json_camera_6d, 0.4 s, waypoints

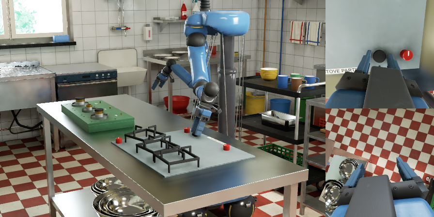R -43 -165 3428, -47 74 48, 54 -20 82, 94. L 165 115 2237, -32 94 12, -28 -21 93, 49. Base. Camera 650, -1 -97 -23
{"right": {"position": [-0.043, -0.165, 3.428], "rotation": [-0.703, -0.643, 0.303, 0.535, -0.198, 0.821], "gripper": 0.094}, "left": {"position": [0.165, 0.115, 2.237], "rotation": [-0.904, -0.265, -0.336, -0.285, -0.212, 0.935], "gripper": 0.049}, "base": [0.000, 0.000, 0.000]}

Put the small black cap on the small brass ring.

{"right": {"position": [-0.043, -0.165, 3.428], "rotation": [-0.703, -0.643, 0.304, 0.535, -0.198, 0.821], "gripper": 0.094}, "left": {"position": [0.165, 0.119, 2.238], "rotation": [-0.904, -0.265, -0.336, -0.285, -0.211, 0.935], "gripper": 0.049}, "base": [0.000, 0.000, 0.000]}
